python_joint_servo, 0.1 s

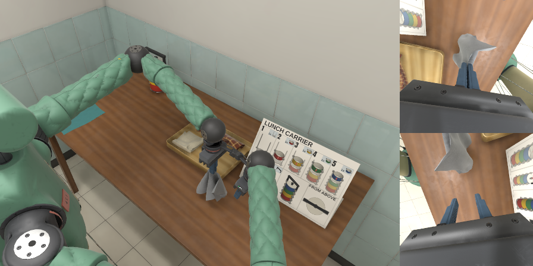R joints 85 49 -85 108 99 -82 -51, 733 -169 968, -10 26 -96, 94 33 -1, 40. L joints 99 27 -99 110 95 -81 14, 684 -36 982, 1 -2 -100, -93 -38 0, 2. Torso joints 639. Base. Camera 275 -745 1931, 33 66 -68, 89 -45 -1
right.servo_j([1.479, 0.858, -1.476, 1.887, 1.734, -1.439, -0.897])
right.gripper.move(0.040)
left.servo_j([1.721, 0.472, -1.729, 1.918, 1.651, -1.416, 0.247])
left.gripper.move(0.002)
torso.move(0.639)
base.move(0.000, 0.000, 0.000)

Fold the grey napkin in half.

right.servo_j([1.442, 0.890, -1.447, 1.882, 1.778, -1.385, -0.924])
left.servo_j([1.730, 0.464, -1.723, 1.910, 1.660, -1.428, 0.246])
left.gripper.move(0.004)
